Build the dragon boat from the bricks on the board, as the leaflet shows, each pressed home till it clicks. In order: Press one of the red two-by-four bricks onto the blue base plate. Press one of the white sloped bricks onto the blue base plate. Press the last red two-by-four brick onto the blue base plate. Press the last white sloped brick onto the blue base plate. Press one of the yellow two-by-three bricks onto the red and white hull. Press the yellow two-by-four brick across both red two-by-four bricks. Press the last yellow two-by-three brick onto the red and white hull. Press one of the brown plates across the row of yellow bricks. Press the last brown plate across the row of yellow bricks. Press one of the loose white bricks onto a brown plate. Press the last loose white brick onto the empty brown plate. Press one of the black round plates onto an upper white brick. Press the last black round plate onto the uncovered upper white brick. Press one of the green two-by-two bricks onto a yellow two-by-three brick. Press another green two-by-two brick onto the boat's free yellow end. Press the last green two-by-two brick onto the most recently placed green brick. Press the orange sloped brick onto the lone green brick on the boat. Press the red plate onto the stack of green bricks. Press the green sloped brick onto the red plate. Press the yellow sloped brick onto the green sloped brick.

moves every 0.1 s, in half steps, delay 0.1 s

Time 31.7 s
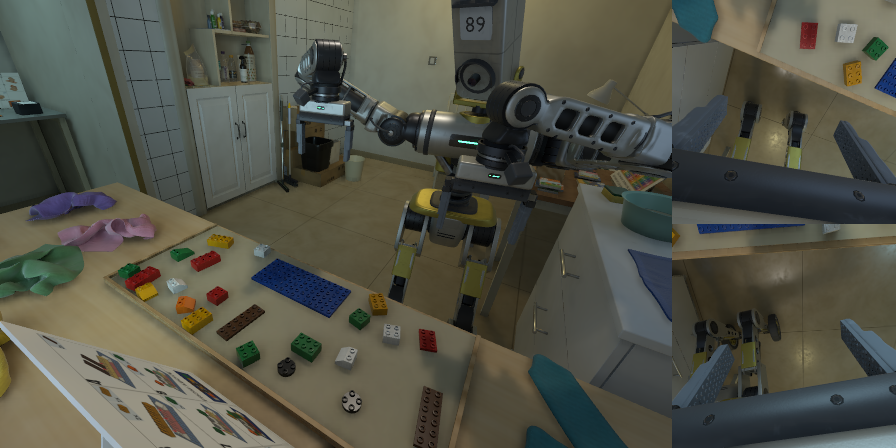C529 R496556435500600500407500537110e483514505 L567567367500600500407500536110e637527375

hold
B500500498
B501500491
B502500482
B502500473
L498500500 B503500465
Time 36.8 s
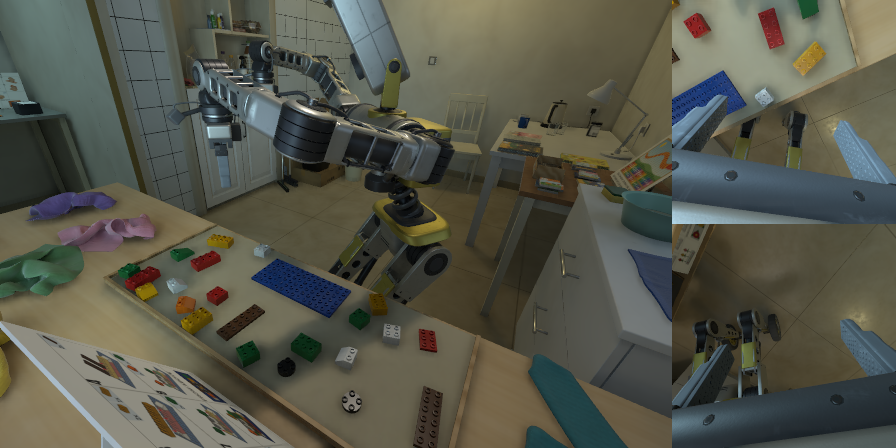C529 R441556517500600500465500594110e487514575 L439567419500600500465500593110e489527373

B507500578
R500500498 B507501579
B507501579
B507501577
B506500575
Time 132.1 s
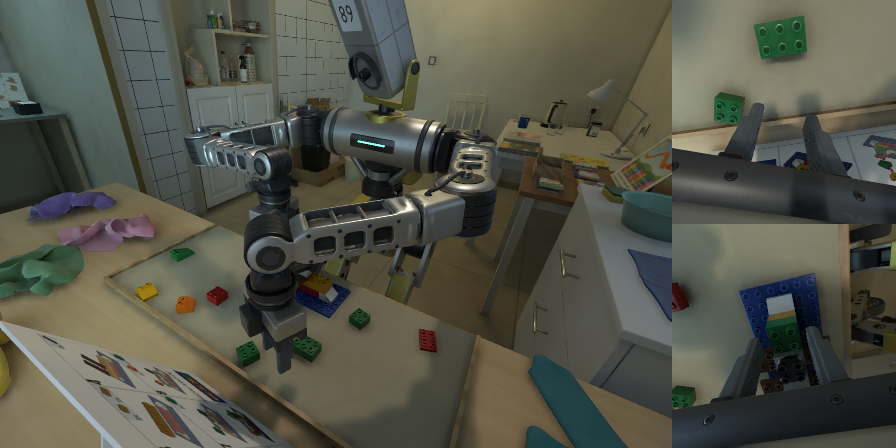C529 R471603396500600500550500587045e419556445 L482608330500600500560500420041e551546352

R430488460500468500500 L462508522
R410502446500458500500 L453508526
R401512440500454500500 L451508529
R401518440500452502500 L457506525
R401522440499452502500 L469506518
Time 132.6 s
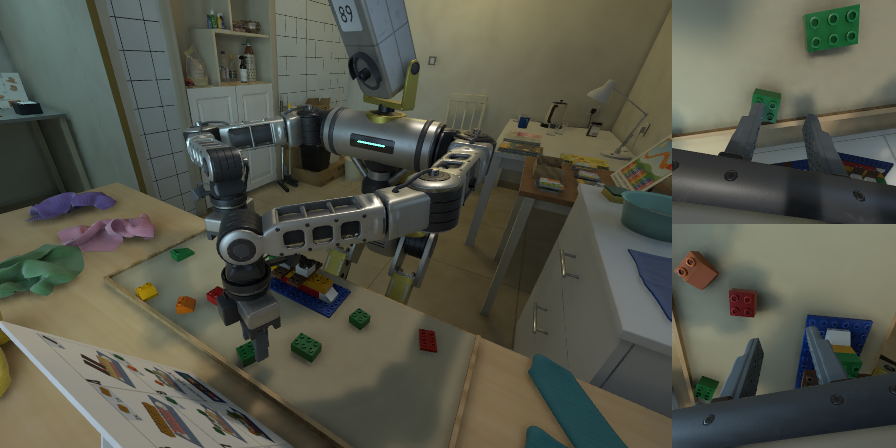C529 R449602383501600501517499599045e417554448 L471610337500600500560500420041e541548358

R405524441498454500500 L480504511
R420522450498460500500
R436518460499468502500
R456512474499478502500 L500500502
R473508484498488500500
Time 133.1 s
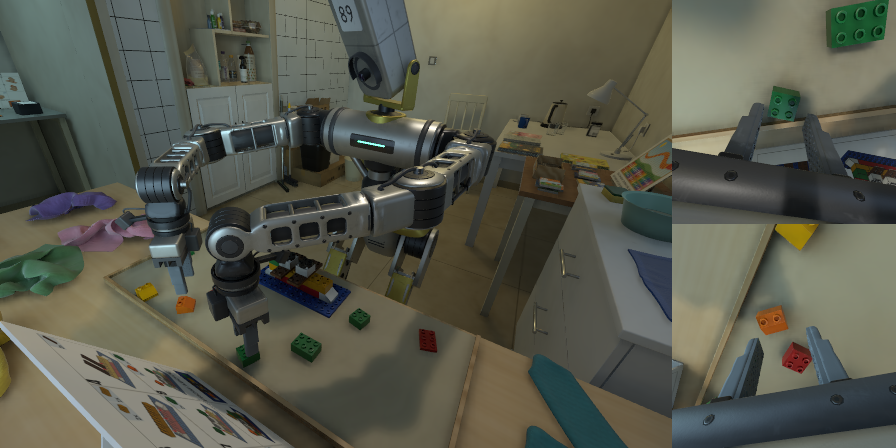C529 R427607371500600500480500598045e420554443 L468610339500600500560500420041e536549361

R487504491500494500500 L500500500
hold
hold
hold
L500522500
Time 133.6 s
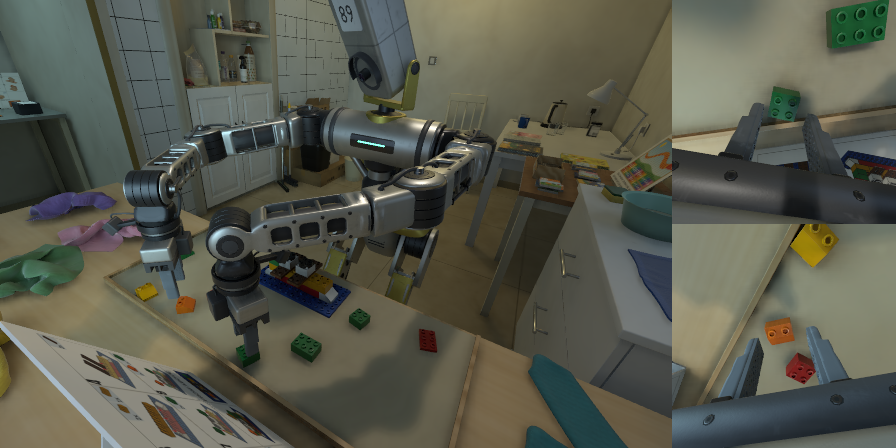C529 R425608369500600500476500597045e421554441 L468610339500600500560500420041e536549361

L500540500
L500540500
L500528500
L500516500
hold
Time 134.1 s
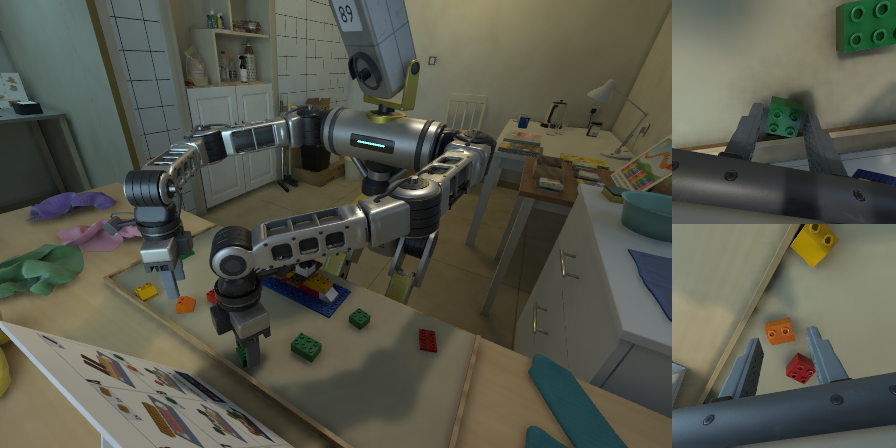C529 R425608369500600500476500597045e421554441 L467619339500600500560500420041e535553362

hold
L500500500500500500460
hold
hold
hold
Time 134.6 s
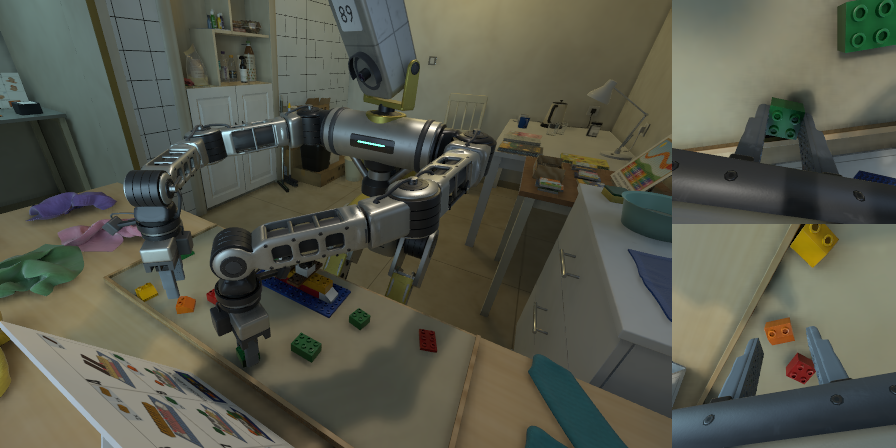C529 R425608369500600500476500597045e421554441 L467619339500600500560500420031e535553362

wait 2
L500482500
L502464501500502500500
L512460514500512500500
L522462530500524500500
L539460550500542500500
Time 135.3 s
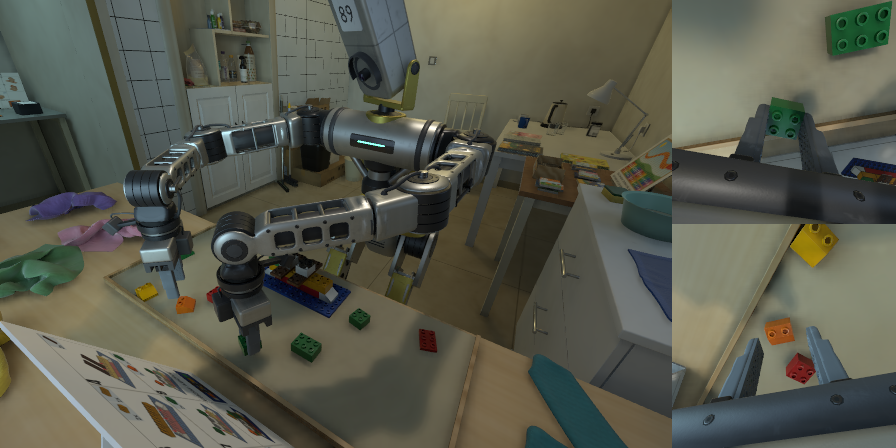C529 R425608369500600500476500597045e421554441 L469612342500600500554500416031e538550360

L552458567502556500500
L558460574502560500500
L559464578501562498500
L559470580501564498500e548474484
L561476580502566500500e544478487
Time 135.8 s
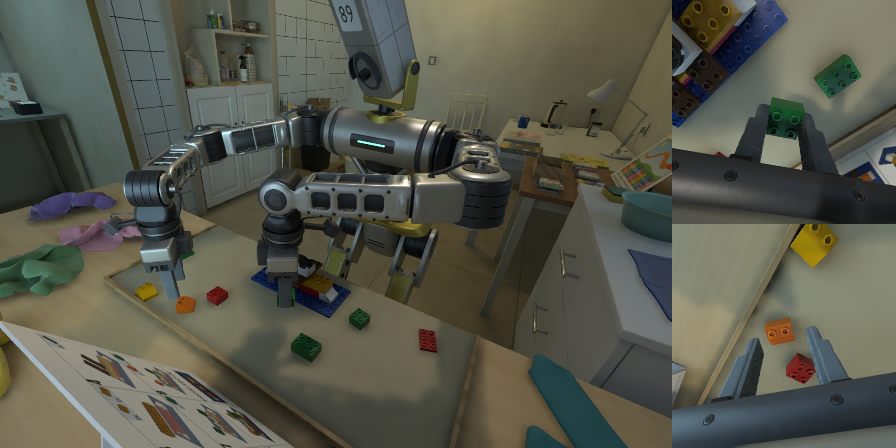C529 R425608369500600500476500597045e421554441 L484601361500600499503499400031e554542351

L562484582502566500500e539486490
L559494578501564498500
L544512559501548498500
L526526537500530500500
L513528517500514500500
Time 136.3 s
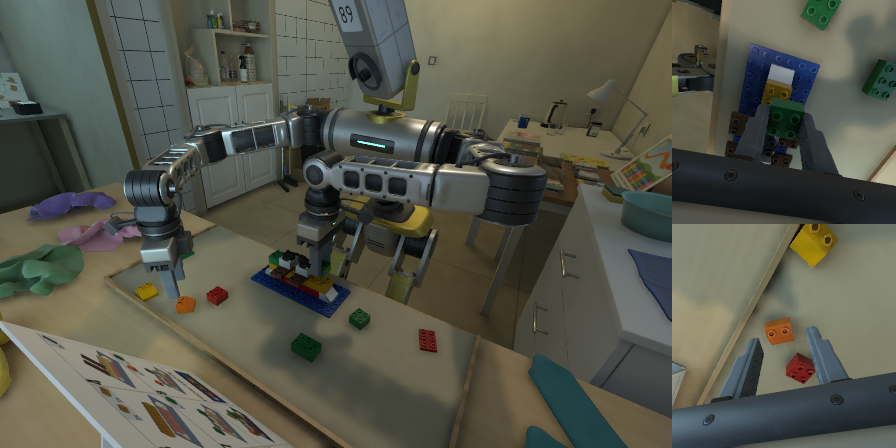C529 R425608369500600500476500597045e421555441 L498600379500600500452500412031e563539349

L503520505
L500510500
hold
hold
L498508500502500500500
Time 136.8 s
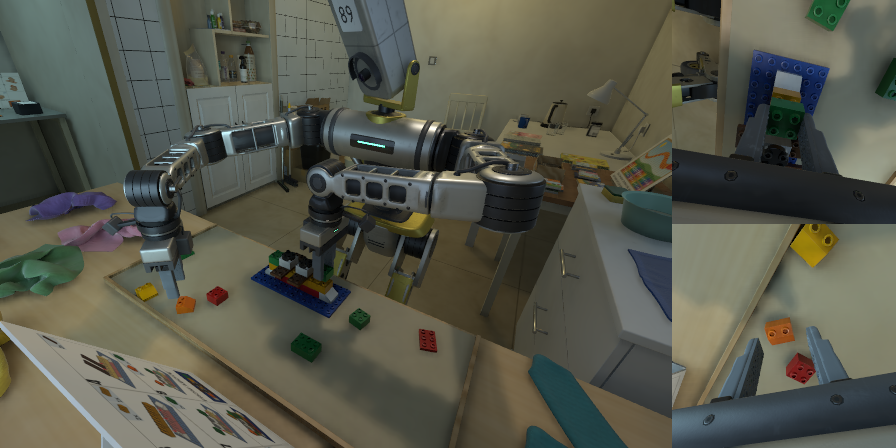C529 R425608369500600500476500597045e421555441 L499604381500600500449500414031e564541348

L498516500
L498516500
L500510498
L500510498
L500514500
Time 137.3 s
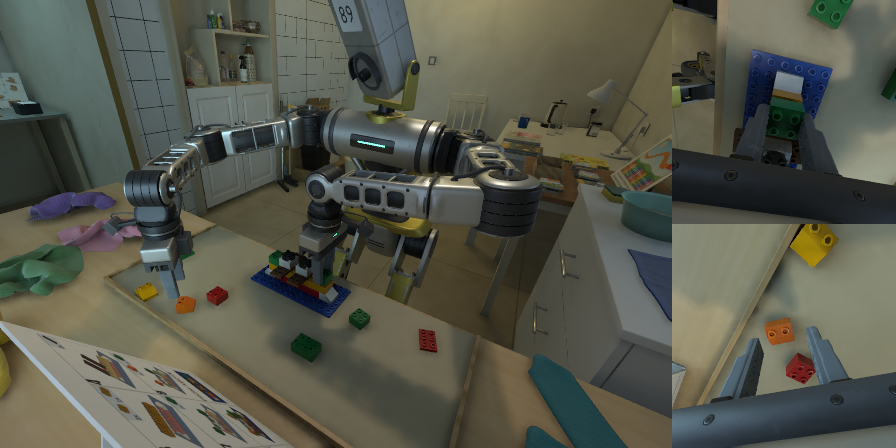C529 R425608369500600500476500597045e421555441 L499607381500600500449500414031e563543348

L500520500
L500526500
hold
hold
R500502498500500500500 L500512500
L500500500
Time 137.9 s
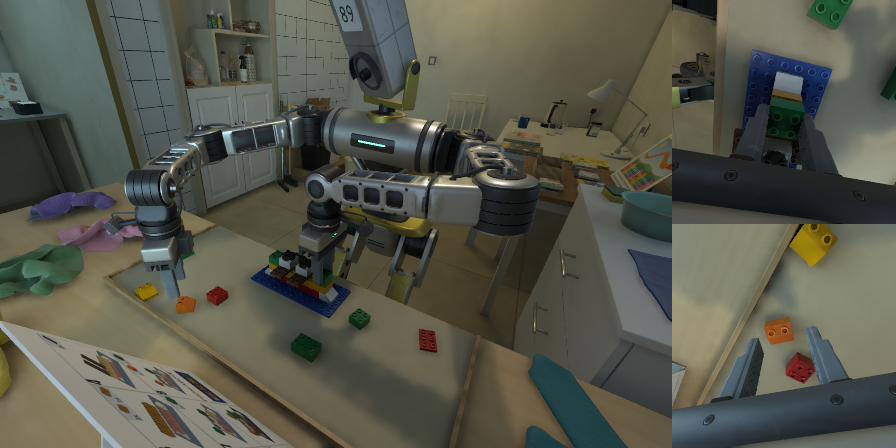C529 R425608369500600500476500597045e421555441 L499607381501600500449500414031e563543349

L501494498
L501490496
L501492496
hold
hold
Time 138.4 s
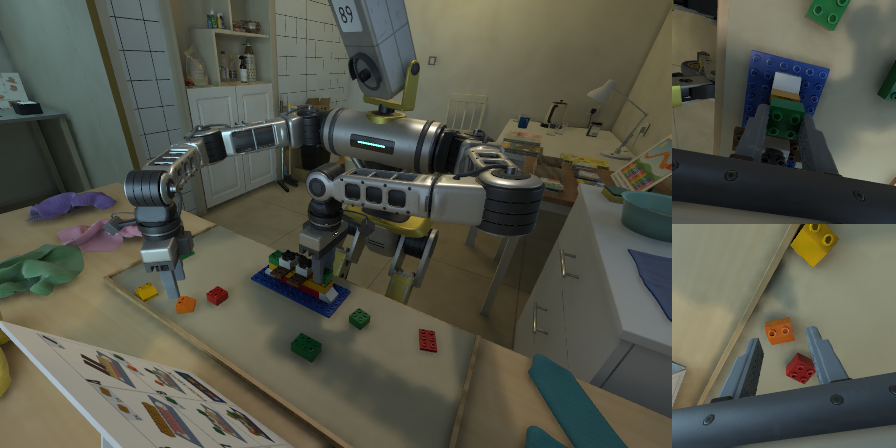C529 R425608369500600500476500597045e421555441 L499606380500600500449500414031e564543348

hold
L500502502
L499504504
L499508504
L500510500
L500510500
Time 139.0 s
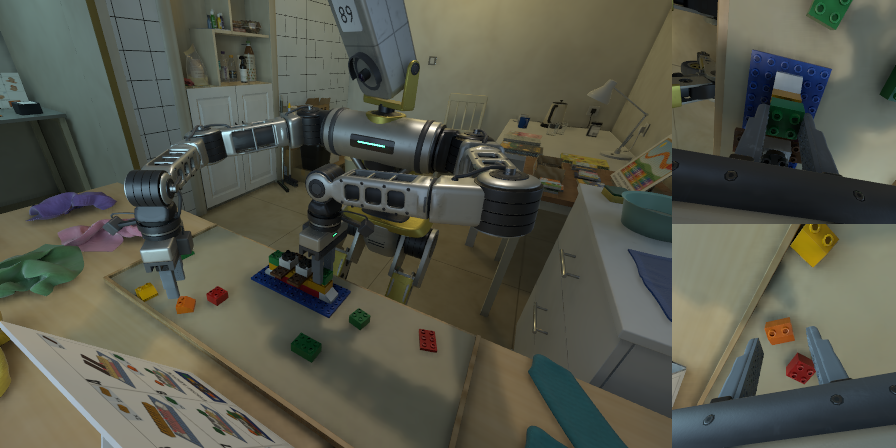C529 R425608369500600500476500597045e421555441 L499607380500600500449500414031e563543348

L500512500
L500518500
L500522500
hold
hold
L500508500
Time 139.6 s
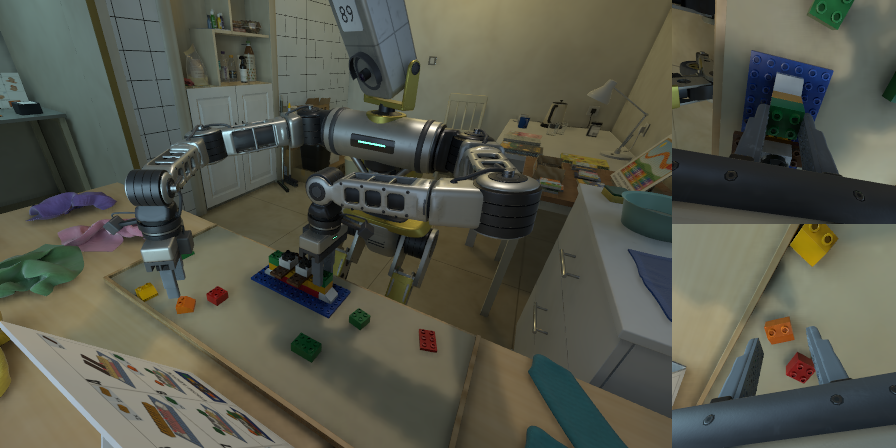C529 R425608369500600500476500597045e421554441 L499608380500600500449500414031e563544348

L500502500500500500515
L500500500
hold
hold
L500496500
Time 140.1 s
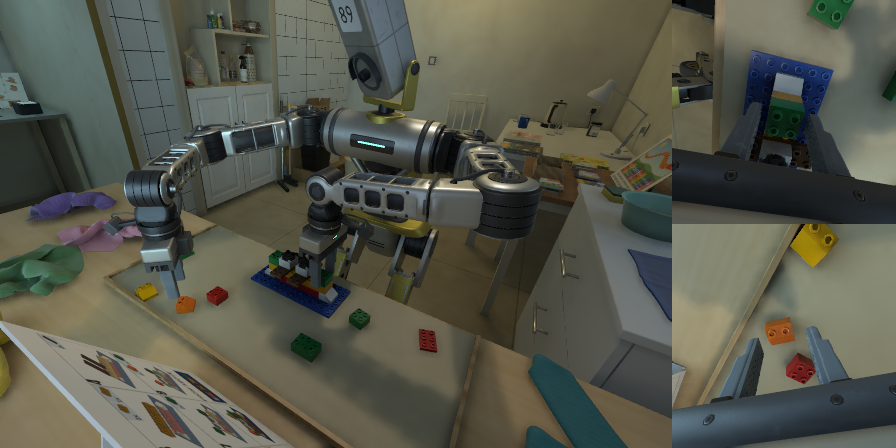C529 R425608369500600500476500597045e421555441 L499608380500600500449500414046e563544348

L500480500
L503466497500502500500
L519468485500506500500
L535480468500512500500
L559504448500518500500
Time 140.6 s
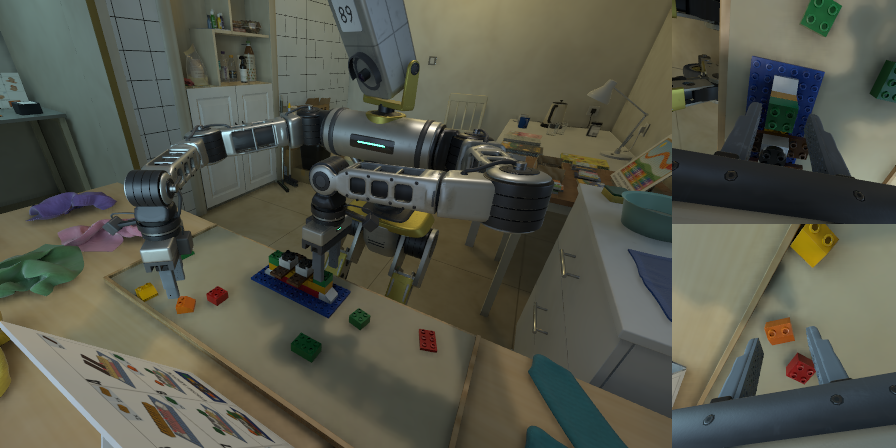C529 R425608369500600500476500597045e421555441 L502602378500600500446500416046e566541348

L572524435500522500500
L568534442500520500500e578514499
L551534456500516498500e558508502
L531530474500510498500
L517522485500504500500
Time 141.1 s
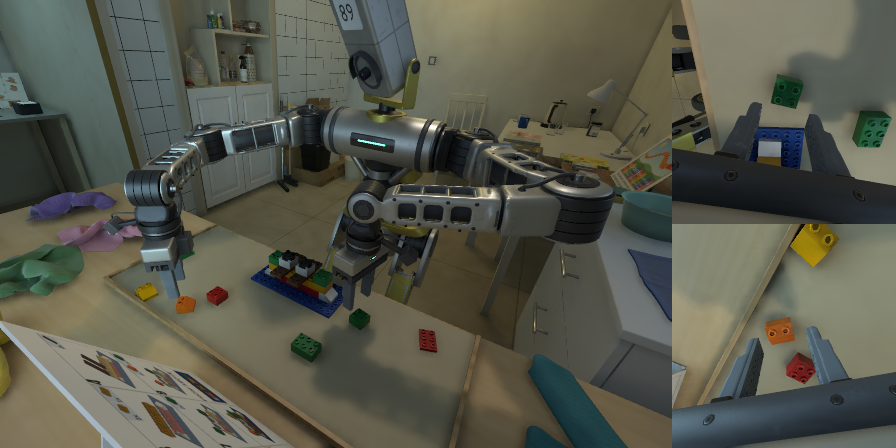C529 R425608369500600500476500597045e421554441 L518609364500600500432500426046e586543347

L507510494
hold
hold
hold
hold
L500520498500502500500
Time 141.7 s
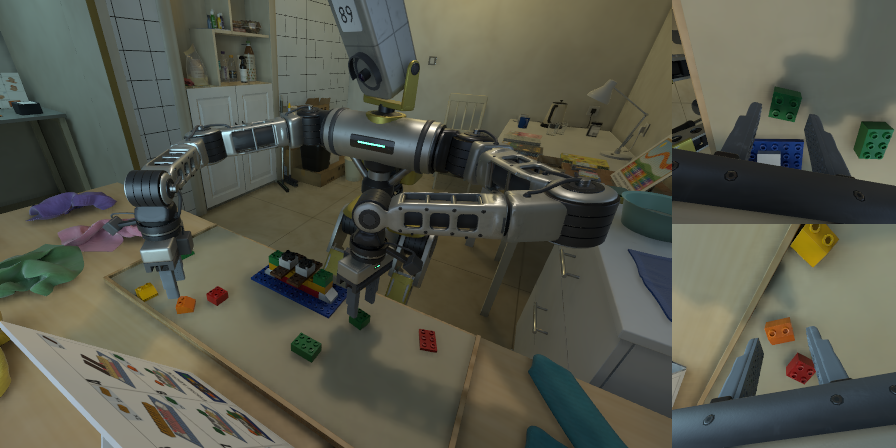C529 R425608369500600500476500597045e421555441 L519611363500600500432500427046e589545347

L500540498
L500540500
L500528500
L500514500
hold
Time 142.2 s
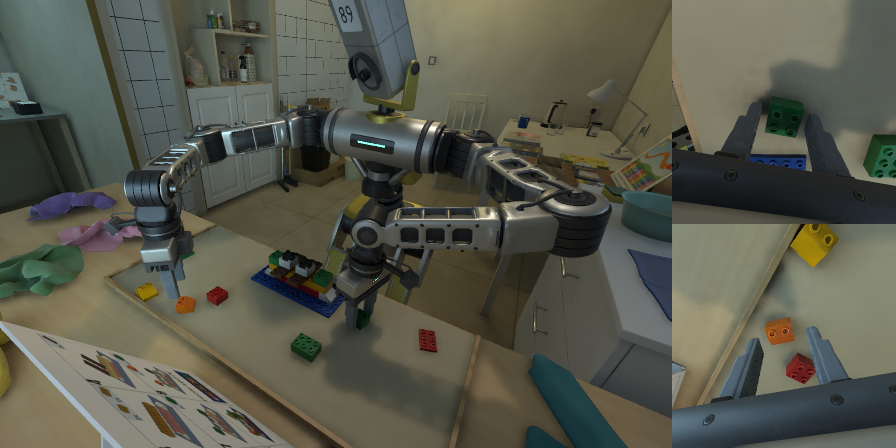C529 R425608369500600500476500597045e421555441 L519619362500600500431500428046e588549347

hold
L500500500500500500460
L500500500500500500460
L500500500500500500469
hold
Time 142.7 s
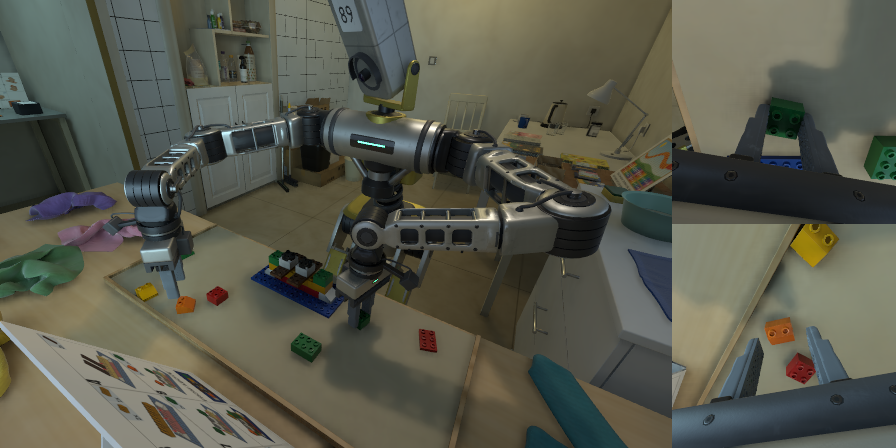C529 R425608369500600500476500597045e421555441 L519619363500600500431500428031e588549347

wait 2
L500484500
L498464500
L493454506500498500500
L485450514500494500500
L466444529500488498500
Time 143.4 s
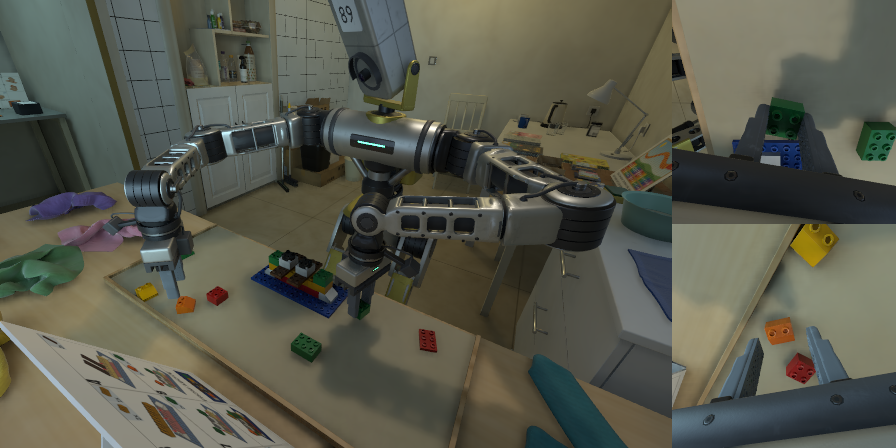C529 R425608369500600500476500597045e421555441 L518611364500600500432500427031e588546347

L448440546500484498500
L435448555500480500500e419464504
L434460558500478502500e421472507
L446476548500482500500
L462492536500488500500
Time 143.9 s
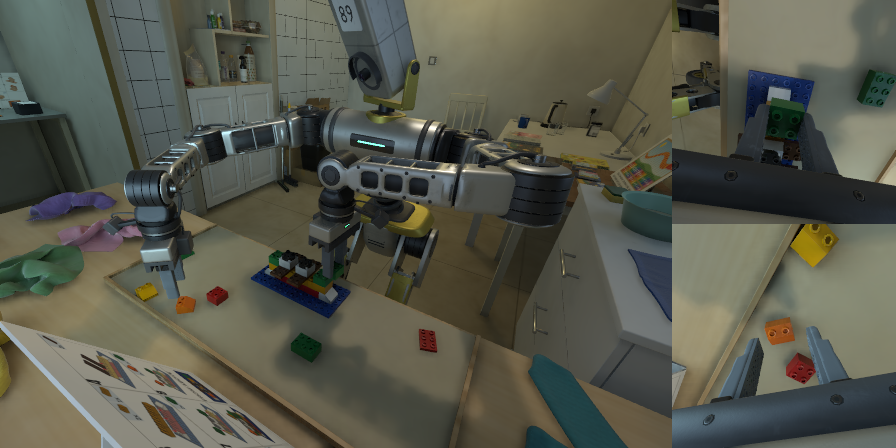C529 R425608369500600500476500597045e421554441 L503598377500600500445500416031e571538347

L480506519
L493514506
R500500500 L500512498
L500504498
L500500500
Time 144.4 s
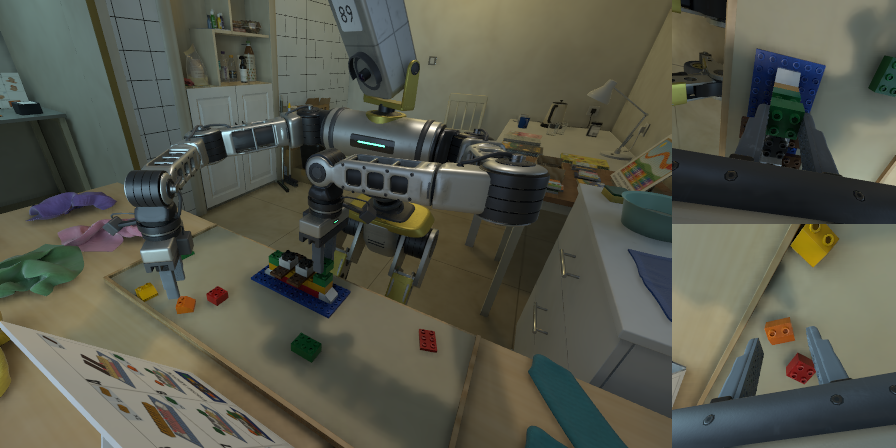C529 R425608369500600500476500597045e421554441 L499599380500600500449500414031e564539349

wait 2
L500508500
L498514500500502500500
L498514500
L500512500
L500512500
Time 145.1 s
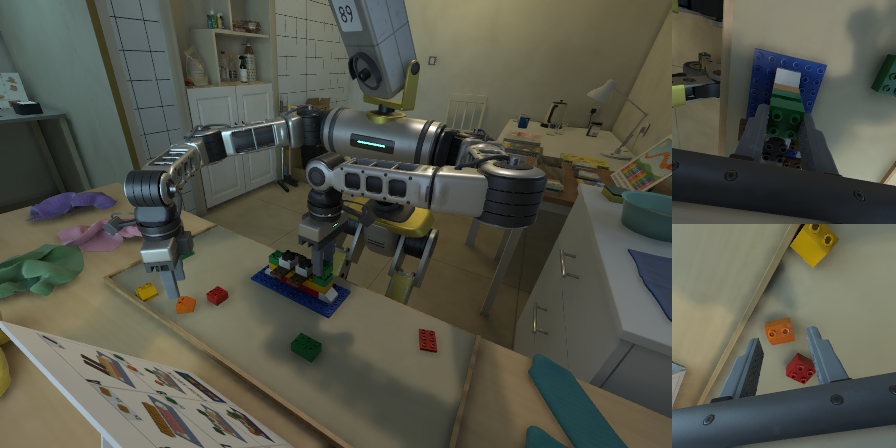C529 R425608369500600500476500597045e421555441 L499601380500600500448500415031e563540349

L500512500
L500516500
L500520500
L500516500
hold
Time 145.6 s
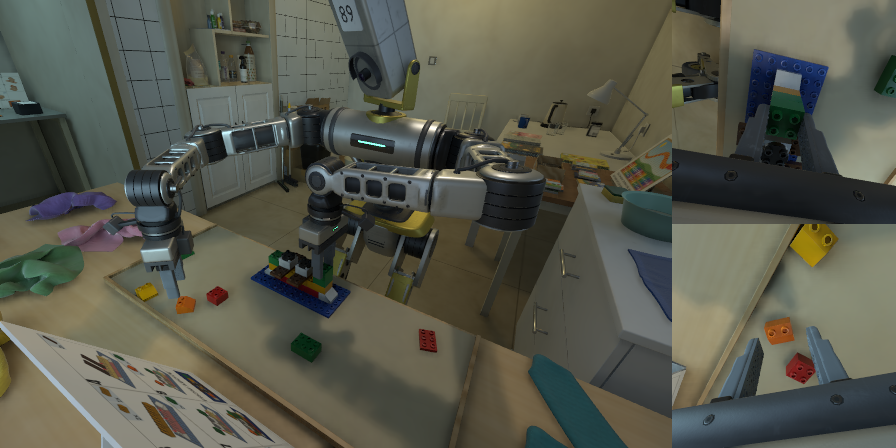C529 R425608369500600500476500597045e421554441 L499603380500600500448500415031e563541349

hold
R505514497
R511524493
R511526493500498500500
R507522494
R503524495
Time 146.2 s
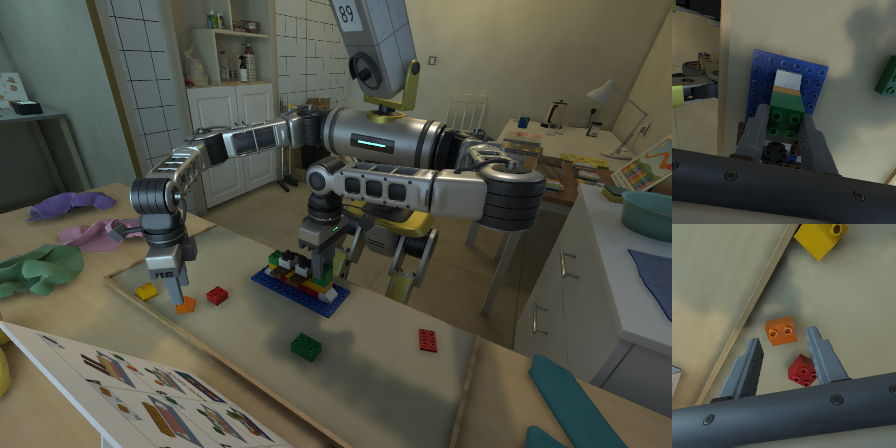C529 R427612368500600500476500597045e421556440 L499603380500600500448500415031e563541349

R501526498
R500526500 L500508500
R500522500 L500502500
R500512500 L500500500
hold
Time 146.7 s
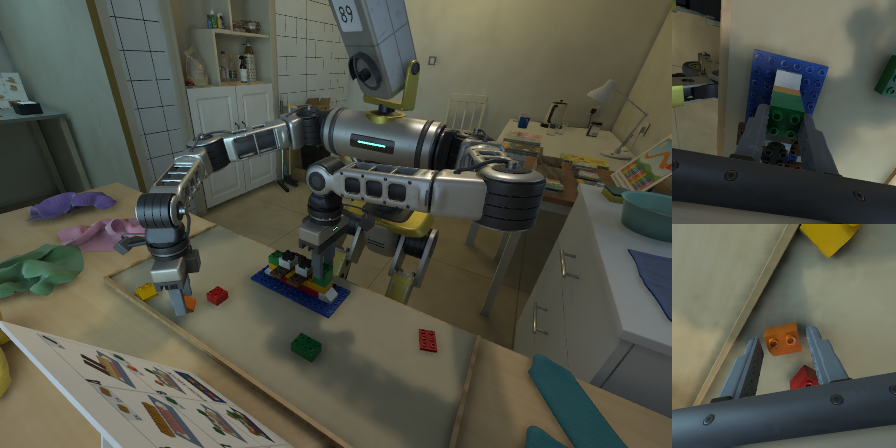C529 R427618368500600500476500597045e422559440 L499603380500600500448500415031e563541349

hold
R498500500500500500460 L500500500500500500515
R500500500500500500460
R500502500500500500469
hold
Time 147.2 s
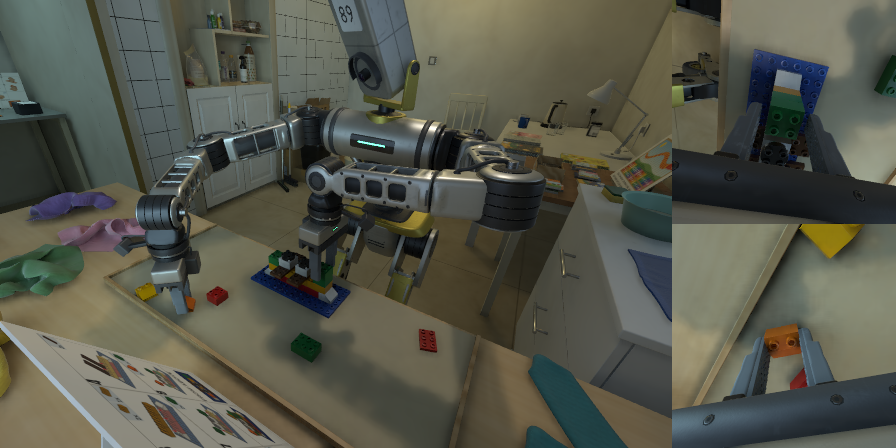C529 R427619368500600500476500597030e422559440 L499603380500600500448500415046e563541349

hold
R500500500
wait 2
R500482500 L500480500
R502466501500502500500 L504464499500502500500
R515460511500508500500 L520470491500514500500
R530462521500516500500 L542486479500528500500
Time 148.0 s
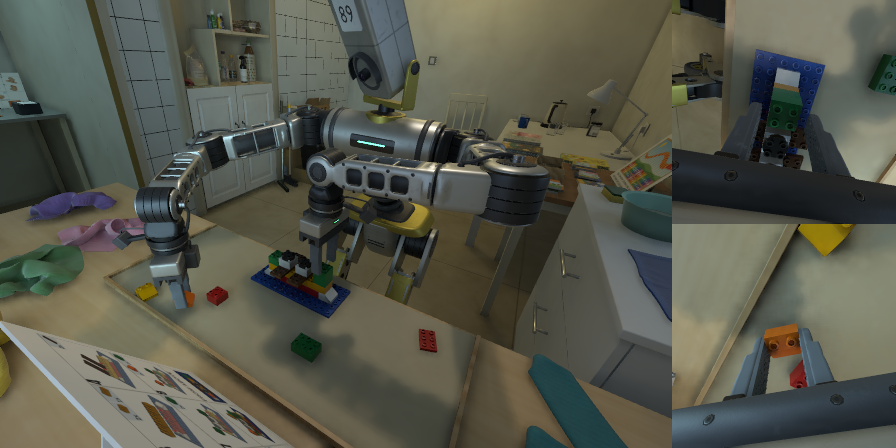C529 R428614368500600500477500597030e422558440 L500598380500600500446500416046e564539349

R552460534500526500500 L567500465500542500500
R570458549502536500500 L586510456500554500500
R578460555502540500500 L592518454500558500500
R580462554502542500500 L592520454500560498500e605510509
R580466556501542498500 L592522454500560498500e608506518
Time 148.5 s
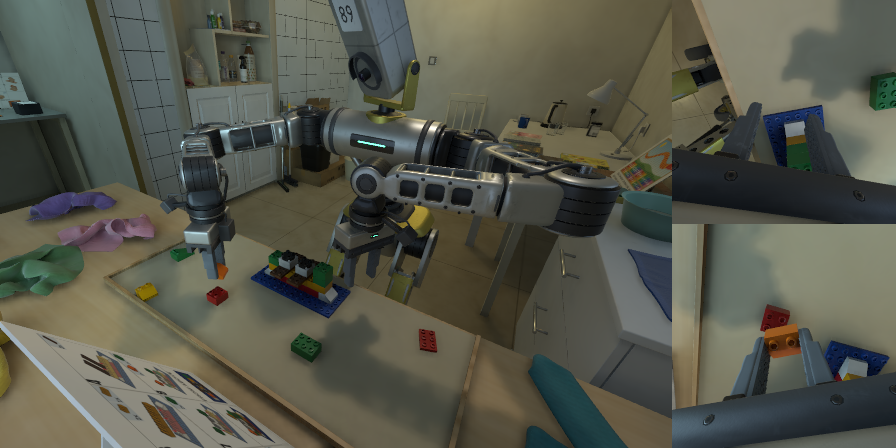C529 R445603380499600499507501600030e418555446 L521600369499600500414500448046e586541347

R580468556500542498500e497490505 L592524454500560500500
R582472558502542500500e501488496 L590526455500560500500
R580474554502542500500 L586528456500558498500
R564488544502534500500 L573526461500548498500
R545500532501524498500 L557522471500538498500
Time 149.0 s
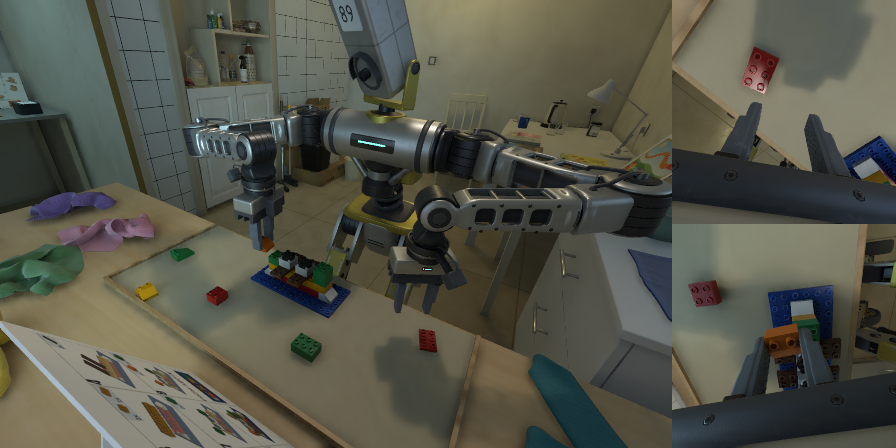C529 R466595395499600500544501590030e417552447 L545607357500600500400500501046e615544355

R525510517500512498500 L538518480500526498500
R509516504500504500500 L522514488500514500500
L509508496
hold
hold
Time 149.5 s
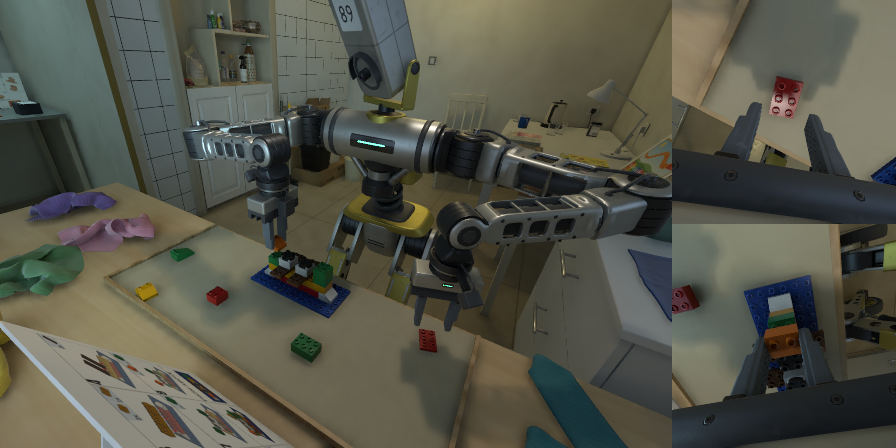C529 R471597398500600500552500586030e418553446 L552610353500600500402500518046e624546360

R500512498
R500524498
R501520498
R501510498
R502506500
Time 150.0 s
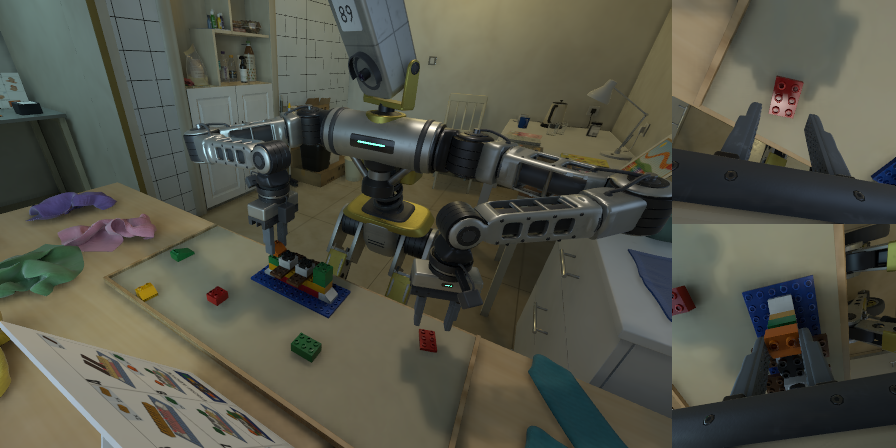C529 R471601397500600500552500586030e418555446 L552610353500600500402500518046e624546360

R500508500
R500510500
R500512500
R500518500
R500522500
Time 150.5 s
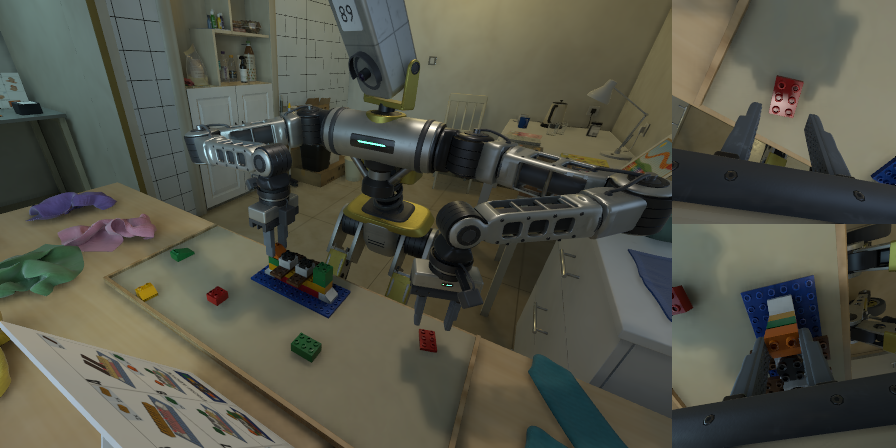C529 R471602397500600500551500586030e418556446 L552610353500600500402500518046e624546360

hold
hold
L498526499
L498548499
R500508500 L500546498
R500502500 L500530500
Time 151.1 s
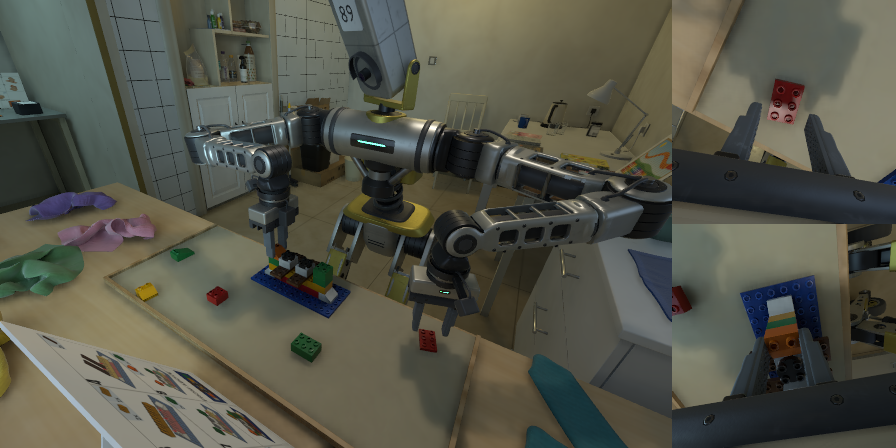C529 R471603397500600500551500586030e418556446 L552616353500600500402500518046e623548360

R500500500 L500516500
hold
hold
R500500500500500500515 L500500500500502500487
hold
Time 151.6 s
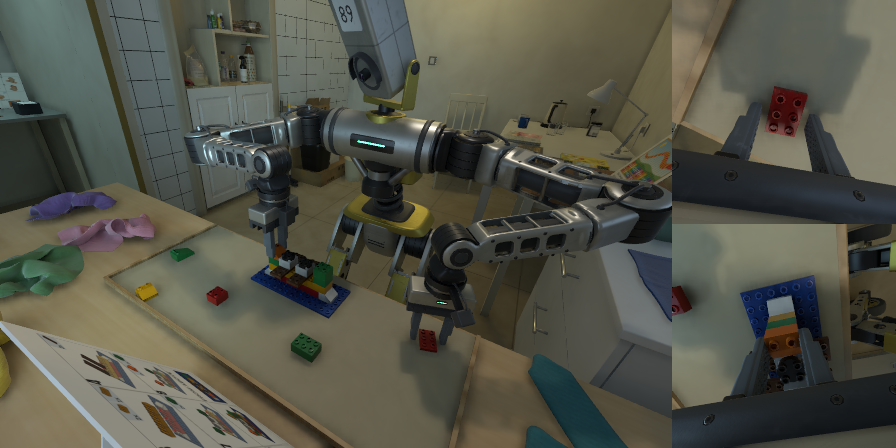C529 R471603397500600500551500586030e418556446 L552620353500600500402500518046e622549359

L500500500500500500500
hold
hold
L500500500500500500468
hold
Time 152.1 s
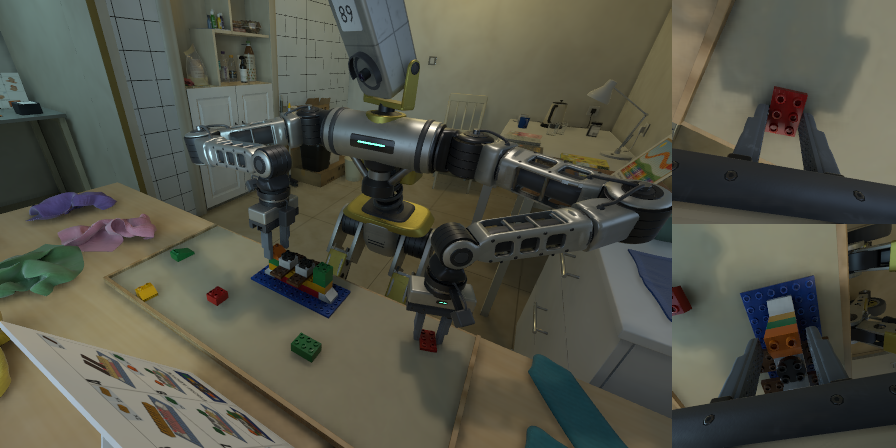C529 R471603397500600500551500586045e418556446 L552620353500600500402500518031e622549359

hold
hold
R500480500 L500482500
R496464501500498500500 L499466502500498500500
R474470504500484500500 L482460509500488500500
R447488511500466500500 L461460518500474500500
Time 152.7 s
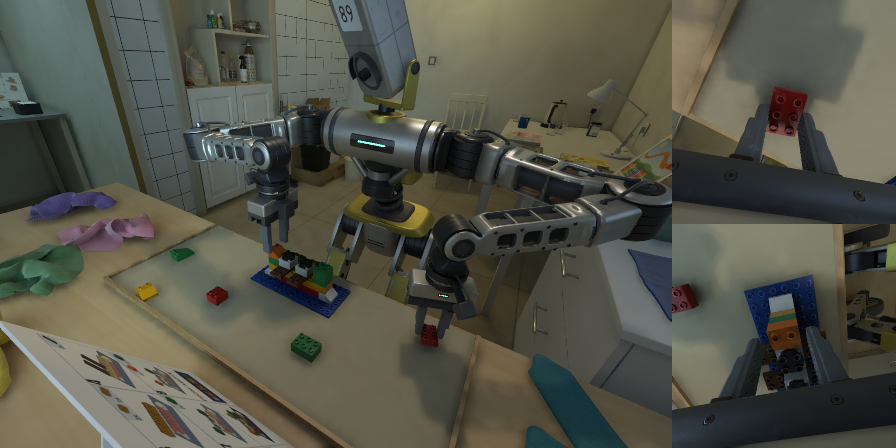C529 R470598397500600500549500587045e418554446 L552615354500600500401500516031e623548360

R416500517500446500500 L434456533500458498500
R395510524500432500500 L416452542500444500500
R387518526500426500500 L406454546500438500500e399476457
R386520524500424500500 L405458548500438500500e394466465
R385522525500424502500e491498572 L405462548500436502500
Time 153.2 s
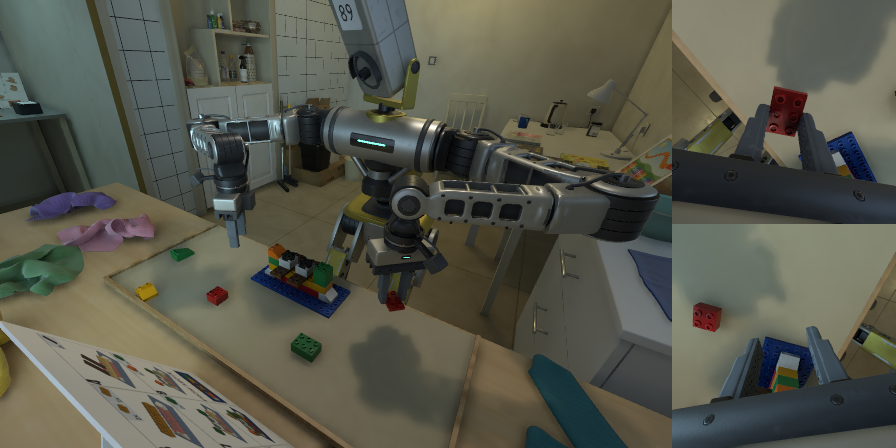C529 R444600403500600499494501600045e412553465 L531603364501600500405500470031e604544350

R386524524500426500500e495494563 L403462549500434502500
R389526526500426500500 L401464549500434502500
R391528525500426502500 L406472546500438500500
R408526521500438502500 L423482538500448502500
R430522515500452502500 L447496528500462502500
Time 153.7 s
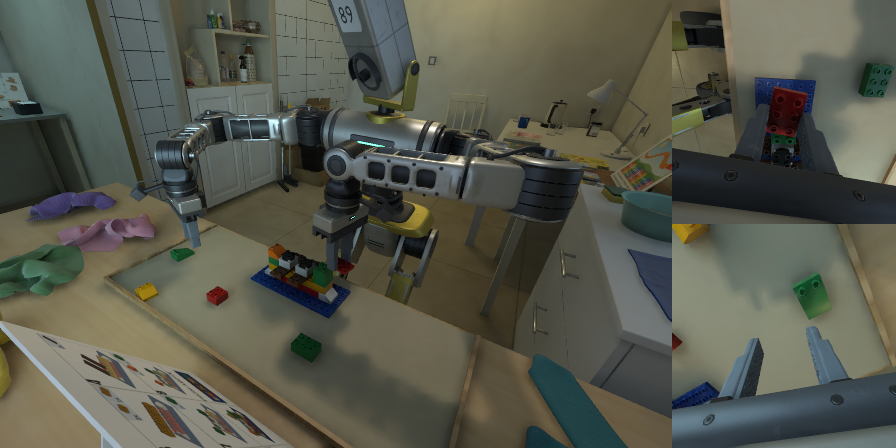C529 R414607410501600500432500573045e411552482 L505593377501600500438500422031e573536347

R453518510500468502500 L472508513500480502500
R472514505500480500500 L491514504
R488508503 L500512500
R498502500
hold
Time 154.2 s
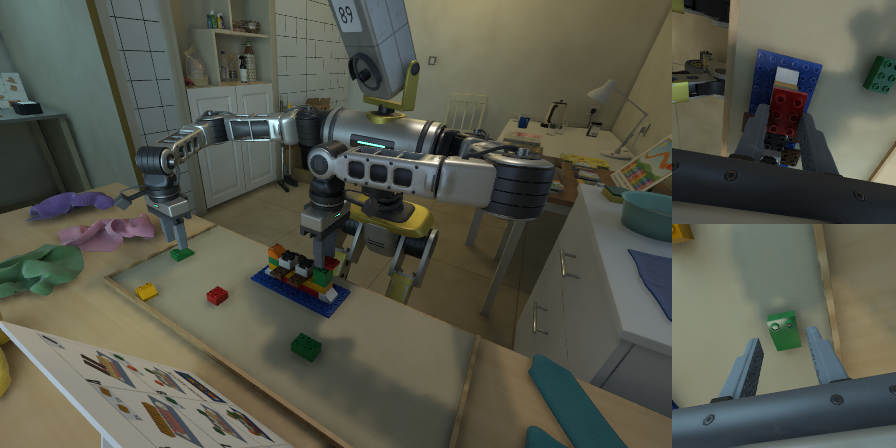C529 R404611412501600500418501557045e411553484 L500595380500600500449500414031e565537349

hold
hold
L500508500
L500514500
L500514500
L500510500
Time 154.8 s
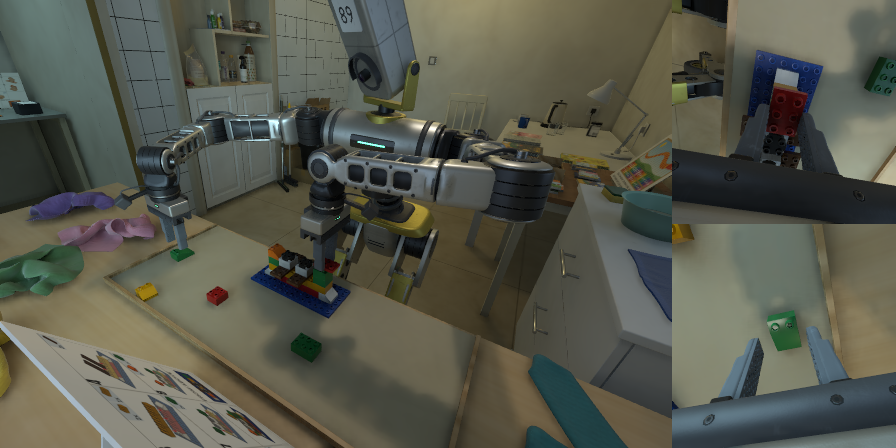C529 R404611412500600500418500557045e411553484 L500597380500600500449500414031e565537349

L500510500
L500512500
L500518500
L500522500
hold
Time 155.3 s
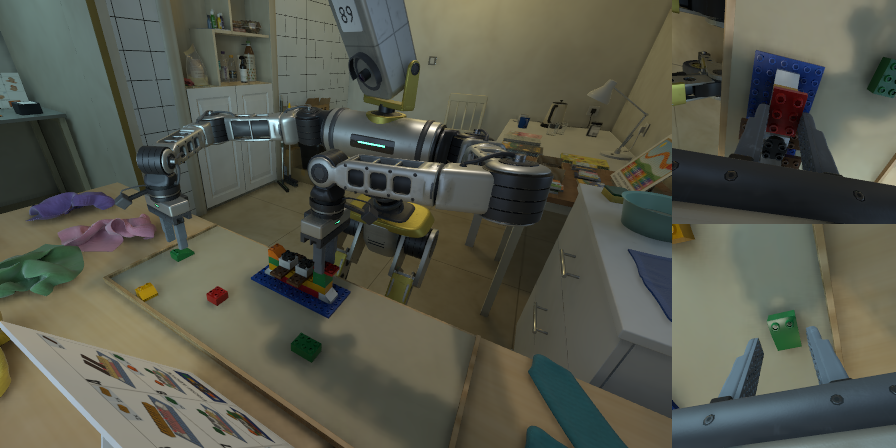C529 R405610412500600500418500557045e411553484 L500599380499600500448500414031e565539348

hold
R500522498
R500540498 L500516500
R498540500 L500508500
R498530500 L500502500
R500516500 L500500500
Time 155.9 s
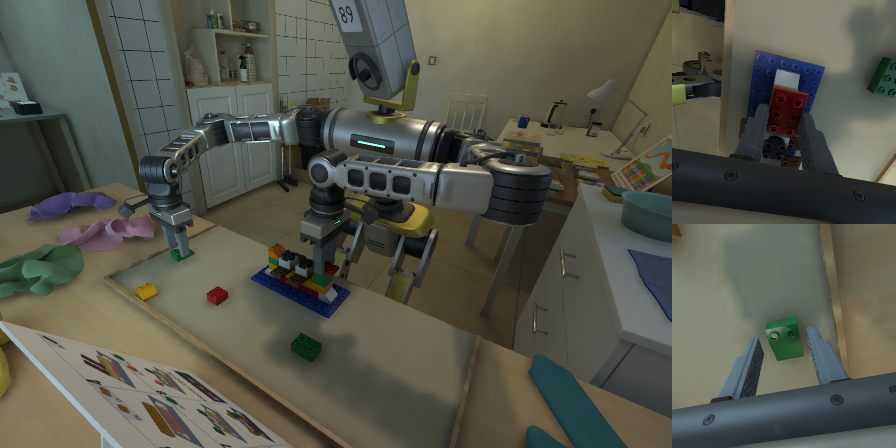C529 R404617412500600500418500557045e411555484 L500599380500600500448500414031e565539348

hold
hold
R500500500500500500460 L500500500501500498515
R500500498500500500460
R500500498500500500469 L500500500500500500500
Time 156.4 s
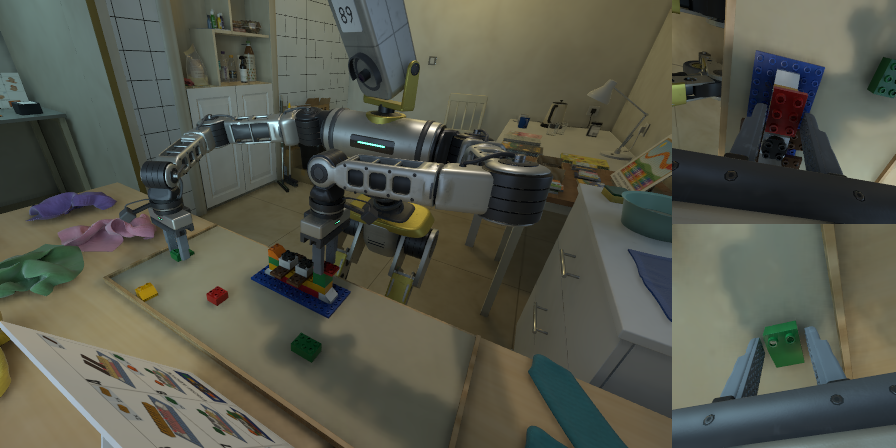C529 R404619412500600500418500557031e411556484 L500599380500600500448500414046e564539348

R500500500
hold
hold
hold
R500484500 L500480500
R502466500 L501462498
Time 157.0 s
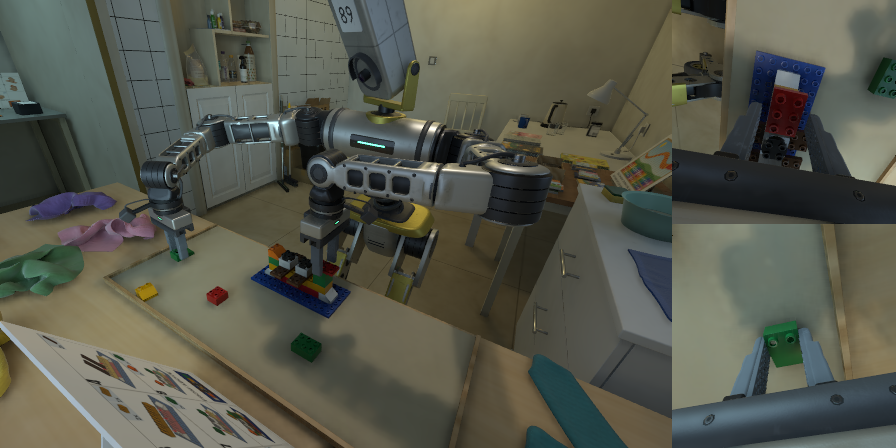C529 R404619412500600500418500557030e411556484 L500599380500600500448500414046e564539348

R517456494500508500500 L517466487
R536454487500518500500 L538482472
R568454477500530500500 L561492456
R594456470500540500500 L577496446
R605460466500546500500e500488449 L582502440
